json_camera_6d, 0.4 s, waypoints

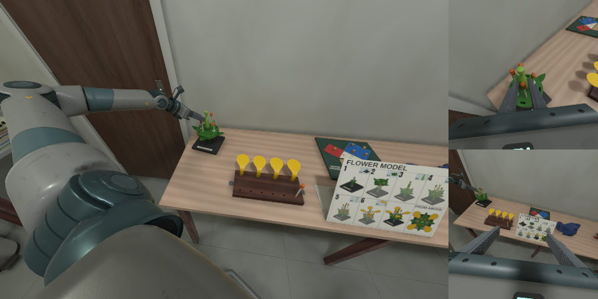R 467 78 -31, 4 -10 99, 100 1 -4, 128. L -130 -177 837, 57 12 81, 65 54 -53, 29. Base. Head 39 44. Camera 1514, 0 -72 -70
{"right": {"position": [0.467, 0.078, -0.031], "rotation": [0.005, -0.995, -0.096, 0.999, 0.009, -0.043], "gripper": 0.128}, "left": {"position": [-0.130, -0.177, 0.837], "rotation": [0.501, -0.835, -0.229, 0.652, 0.537, -0.535], "gripper": 0.029}, "base": [0.000, 0.000, 0.000], "head": [0.686, 0.769]}

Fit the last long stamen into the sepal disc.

{"right": {"position": [0.467, 0.079, -0.031], "rotation": [0.004, -0.995, -0.097, 0.999, 0.008, -0.043], "gripper": 0.128}, "left": {"position": [-0.136, -0.186, 0.798], "rotation": [0.504, -0.831, -0.235, 0.646, 0.543, -0.536], "gripper": 0.029}, "base": [0.000, 0.000, 0.000], "head": [0.685, 0.769]}
